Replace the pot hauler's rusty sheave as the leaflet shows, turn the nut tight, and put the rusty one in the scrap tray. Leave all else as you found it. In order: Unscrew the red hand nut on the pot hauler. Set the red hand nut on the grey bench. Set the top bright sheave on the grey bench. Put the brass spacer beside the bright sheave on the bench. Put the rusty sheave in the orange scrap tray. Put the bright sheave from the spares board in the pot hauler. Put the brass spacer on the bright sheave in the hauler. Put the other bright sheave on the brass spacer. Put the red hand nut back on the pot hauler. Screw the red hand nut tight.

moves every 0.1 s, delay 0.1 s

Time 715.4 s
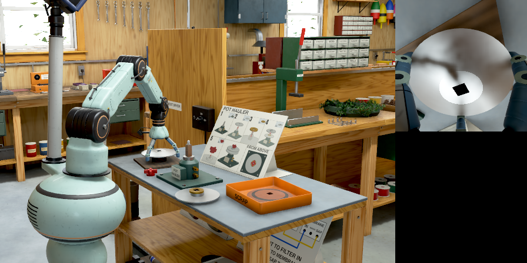C512 R452647811499600500552500585142t500410640i578545640m422544640e432537741

R500490500
R500488500
R500488500
R500486500
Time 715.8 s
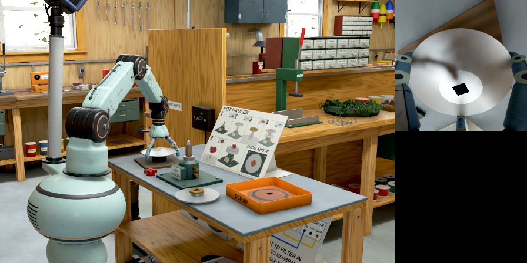C512 R452646811499600500552501585142t500410640i578545640m422544640e431536740

R499488500
R499492499
hold
hold
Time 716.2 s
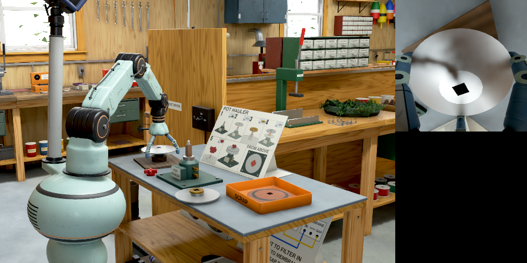C512 R452643811499600500552501585142t500410640i578544640m422544640e431535740

R500492499
R500488499
R500482499
R500477499
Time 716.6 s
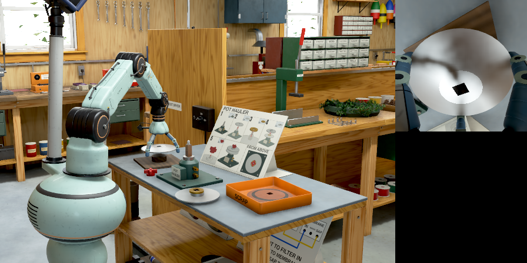C512 R452641811499600500552501585142t500410640i578545640m422544640e431534739

R500470498
R501464497500499500500
R503458493
R505457488500498500500
